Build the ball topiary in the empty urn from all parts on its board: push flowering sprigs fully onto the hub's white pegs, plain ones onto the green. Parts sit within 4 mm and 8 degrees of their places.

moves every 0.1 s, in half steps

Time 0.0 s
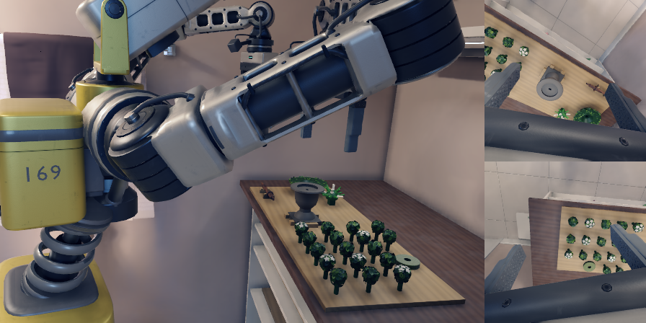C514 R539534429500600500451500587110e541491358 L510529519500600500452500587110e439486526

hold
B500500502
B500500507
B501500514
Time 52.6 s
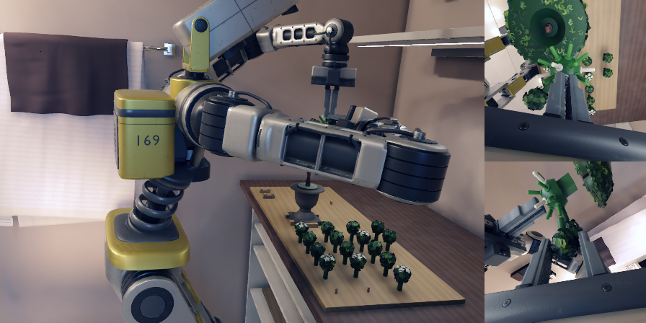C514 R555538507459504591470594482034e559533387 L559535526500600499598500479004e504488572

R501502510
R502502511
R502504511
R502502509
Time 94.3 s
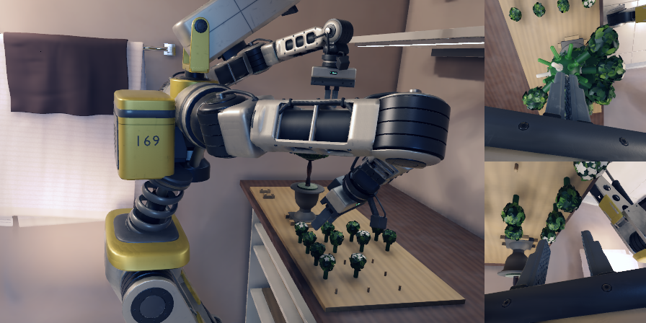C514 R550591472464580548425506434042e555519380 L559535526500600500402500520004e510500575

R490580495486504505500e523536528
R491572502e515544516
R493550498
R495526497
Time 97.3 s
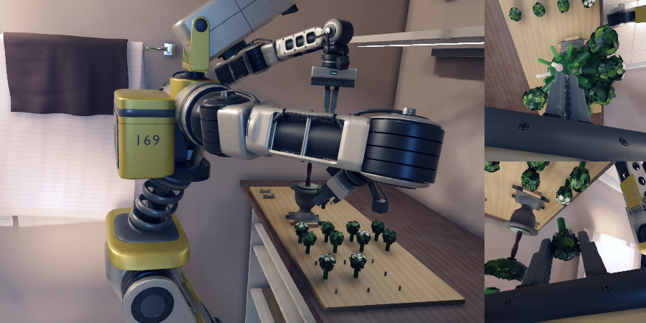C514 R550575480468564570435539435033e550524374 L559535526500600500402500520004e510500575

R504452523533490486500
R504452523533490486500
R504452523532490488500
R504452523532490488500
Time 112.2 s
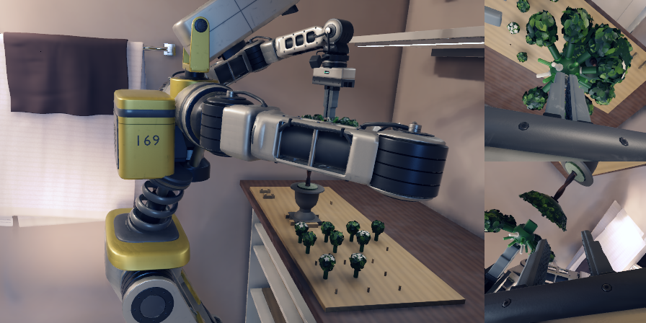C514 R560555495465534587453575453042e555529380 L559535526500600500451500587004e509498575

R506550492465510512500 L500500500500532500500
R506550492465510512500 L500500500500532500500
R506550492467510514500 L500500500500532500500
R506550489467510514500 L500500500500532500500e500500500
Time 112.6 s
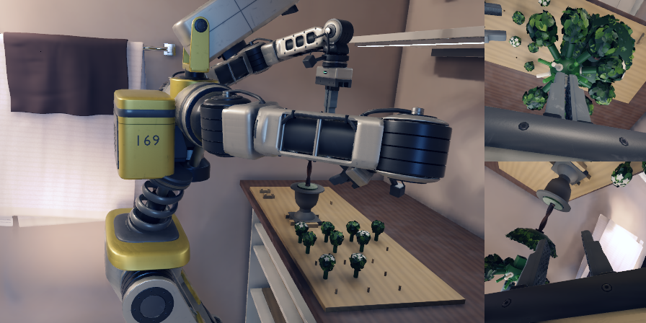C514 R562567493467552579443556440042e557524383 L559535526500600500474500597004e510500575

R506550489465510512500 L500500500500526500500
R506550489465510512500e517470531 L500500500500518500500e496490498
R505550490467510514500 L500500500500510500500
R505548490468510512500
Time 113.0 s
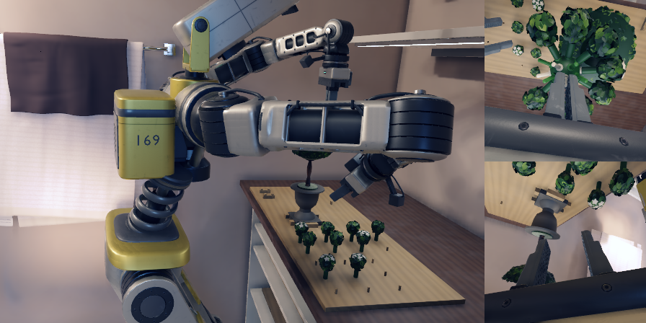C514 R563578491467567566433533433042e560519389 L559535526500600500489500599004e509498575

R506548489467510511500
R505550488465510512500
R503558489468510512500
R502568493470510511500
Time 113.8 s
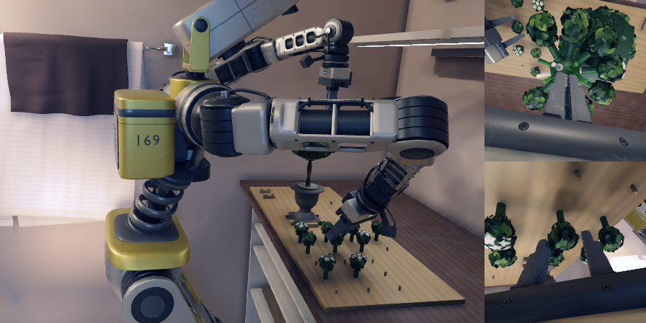C514 R563605489463582544424500435042e567522406 L559535526500600500489500599004e509498575

R496518496
hold
hold
hold
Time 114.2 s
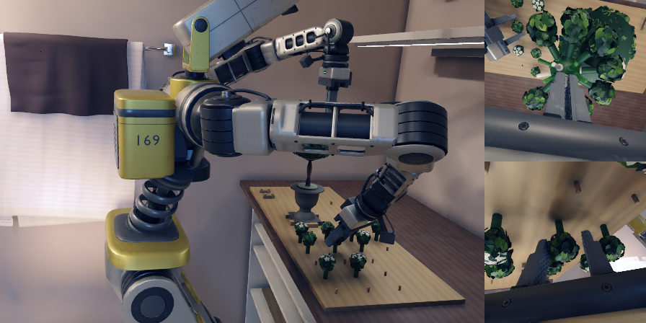C514 R562607488462582544424500435042e567523406 L559535526500600500489500599004e509498575

R500500500500500500497
hold
R499500499500500500497
hold
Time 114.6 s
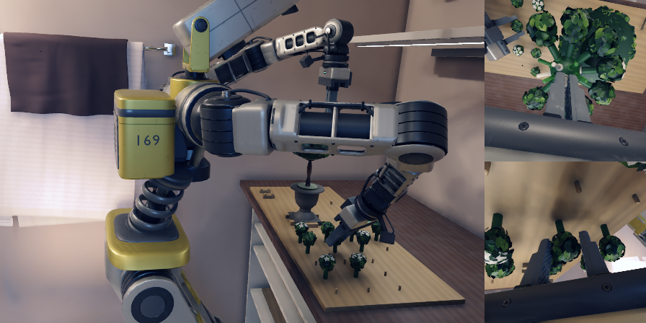C514 R562607488463582544424500435036e567523406 L559535526500600500489500599004e509498575

R499500499500500500497
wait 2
R497500500
R500500503
R504500504
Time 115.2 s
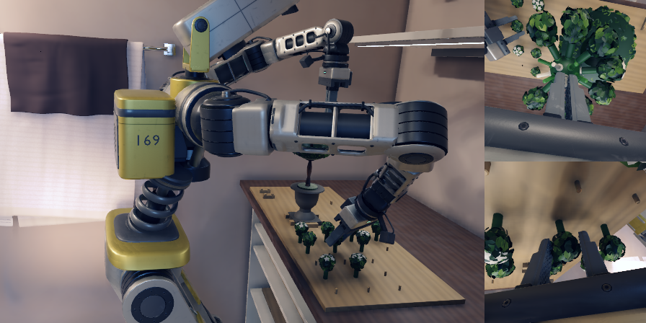C514 R562607488463582544424500435035e567523406 L559535526500600500489500599004e509498575

R505494506
R507486505
R505464503
R501434501501500499500
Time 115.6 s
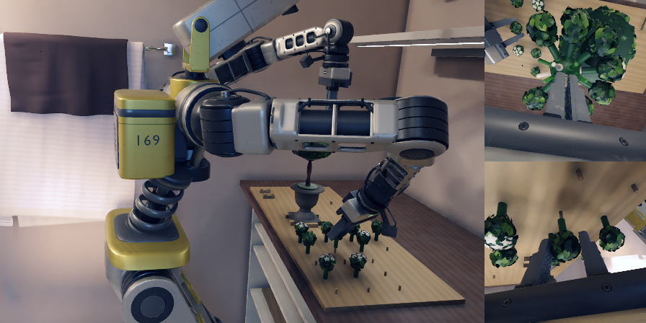C514 R563602489463582544424500435035e567522406 L559535526500600500489500599004e509498575

R497420503510498496500
R494420505522494491500
R493432507528492489500
R494444508532490488500
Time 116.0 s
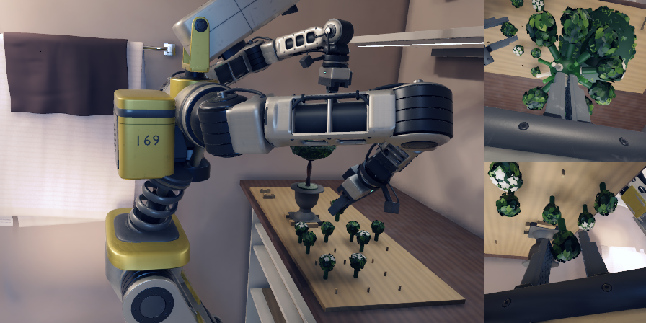C514 R562585490466576555428516433035e564516397 L559535526500600500489500599004e509498575

R492452510532490488500
R491454508532490488500
R491454508532490488500
R491454508532490488500
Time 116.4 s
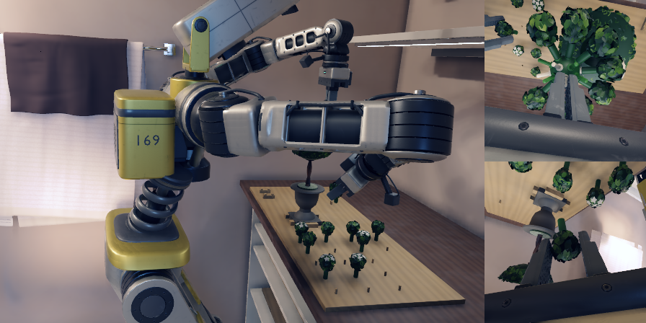C514 R561576492468566568434536434035e560519388 L559535526500600500489500599004e509498575

R491454508533490489500
R490452507533490489500
R493452507533490486500
R490452507533490486500
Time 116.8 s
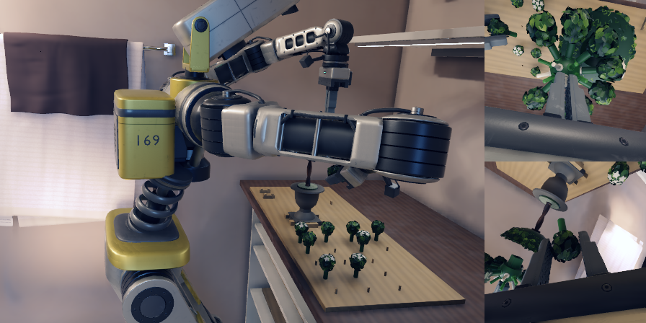C514 R558564494468548581445561442035e556525381 L559535526500600500489500599004e509498575

R490452507533490489500
R491452505533490489500
R491452505532492488500
R488450505532492488500
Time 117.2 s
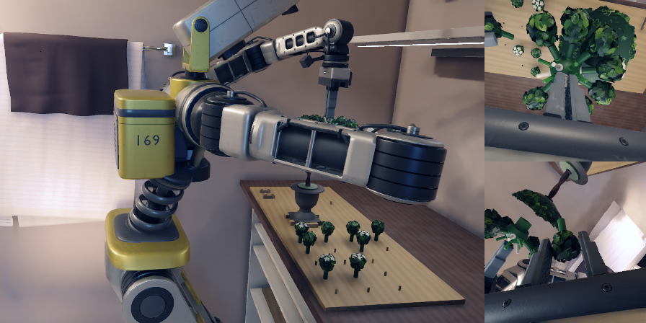C514 R556554495466531589455578456035e553530378 L559535526500600500489500599004e509498575

R490450504533490486500
R490452504533490486500
R491452508532490488500
R491450514532490488500e507520510
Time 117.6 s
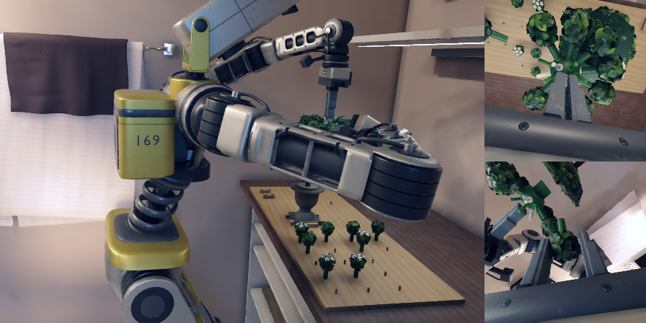C514 R554543496461512591467591474035e553535377 L559535526500600500489500599004e509498575

R495458531526492490500e520514528
R504474553514496495500
R507486553
R504496529
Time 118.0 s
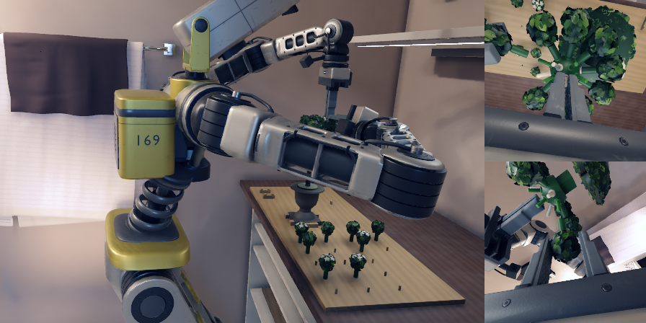C514 R555538506459505591470594482035e558538385 L559535526500600500489500599004e509498575

hold
hold
R499500499
R499500501500500500496
R501502504500502500509
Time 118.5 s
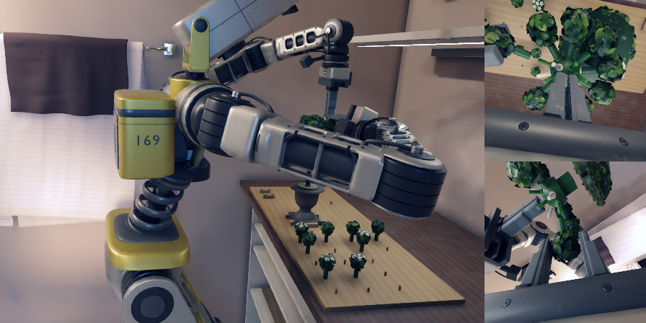C514 R555538506459505591470594482035e558538386 L559535526500600500489500599004e509498575

R504504507
R502504509
R501502510499500499500
R502502511
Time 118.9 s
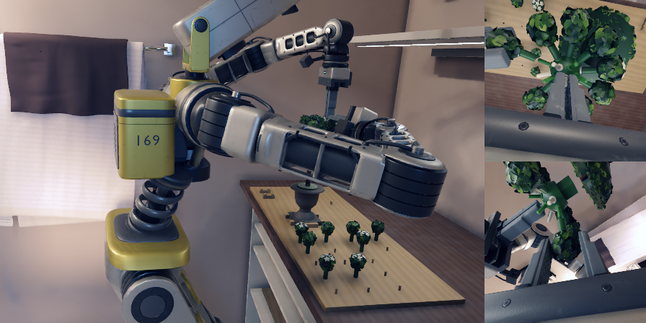C514 R555539508460505591470594482035e559538388 L559535526500600500489500599004e509498575

R504502513
R503504516
R502504517
R502504517
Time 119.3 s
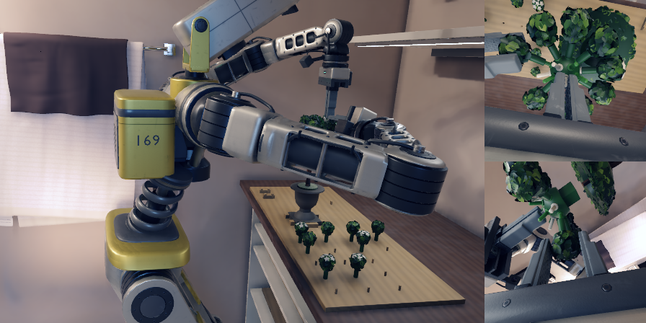C514 R556539511460505591471594482035e561538391 L559535526500600500489500599004e509498575

R502504511
hold
R500500500
hold
hold
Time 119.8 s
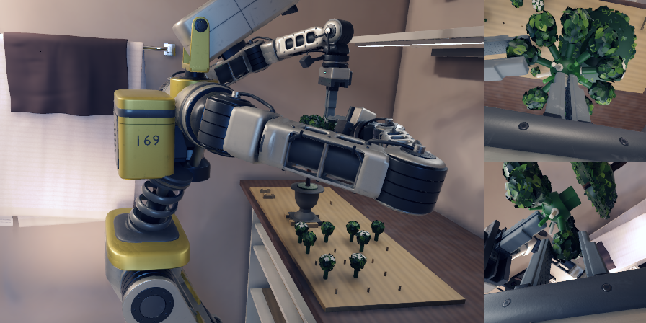C514 R556540513460505591471594482035e562538392 L559535526500600500489500599004e509498575

R500500500500500500510
R500500500500500500507
hold
hold
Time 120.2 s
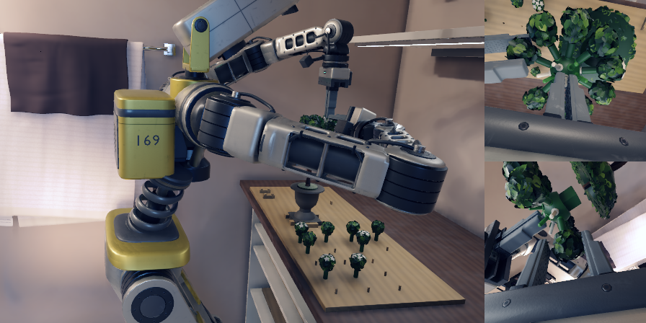C514 R556540513460505591471594482042e562538392 L559535526500600500489500599004e509498575

R501498483
R505496452
R510502427494502503500
R513514419487504506500
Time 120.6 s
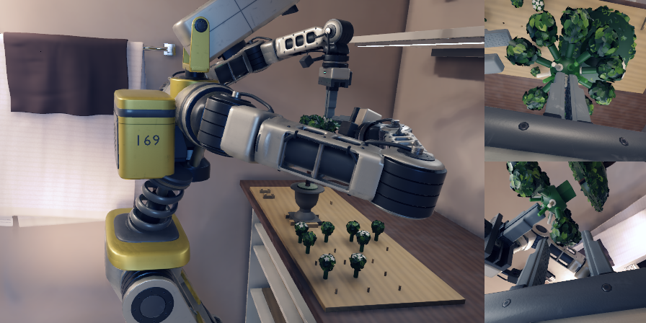C514 R557540503460507592470593480042e557537384 L559535526500600500489500599004e509498575

R514530429477506510500 L500498500500504500500
R513544448471508513500 L500500500500510500500
R513550464468510512500 L500500500500518500500
R512552468467508514500 L500500500500528500500
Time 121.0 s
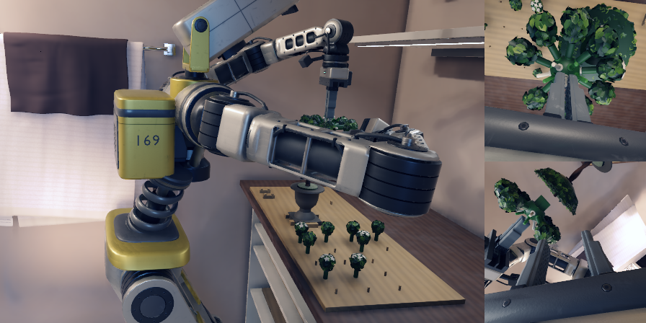C514 R560548491465522591460585464042e551533375 L559535526500600500497500600004e509499575

R512552465467508514500 L500500500500532500500
R512552465467510514500 L500500500500532500500
R512552465465510512500 L500498500500532500500
R512550465465510512500 L500498500500532500500
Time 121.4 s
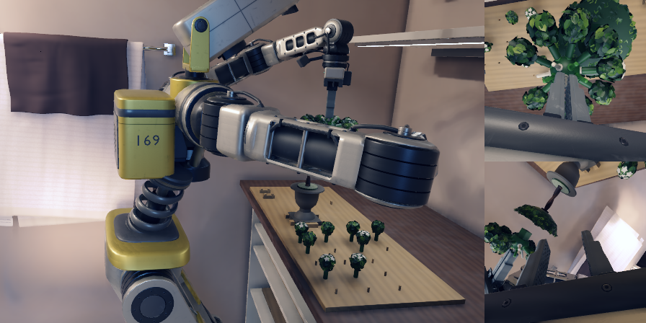C514 R563560483468541585449568448042e548529372 L559535526500600500521500598004e510500575

R512550462467510514500 L500500500500532500500
R510550464467508514500 L500500500500532500500
R510552464467508514500 L500500500500530500500
R510550464467510514500e504486504 L500500500500522500500e501500499
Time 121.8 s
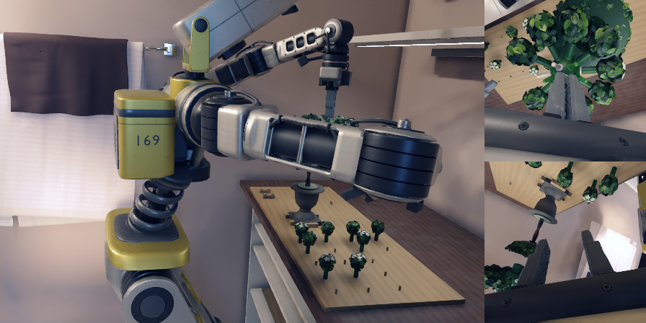C514 R565571475468558575439548437042e548528372 L559535526500600499544500590004e511502575

R510550464467510514500 L500500500500514500500
R511548461465510512500
R511550461465510512500
R509548462468508512500
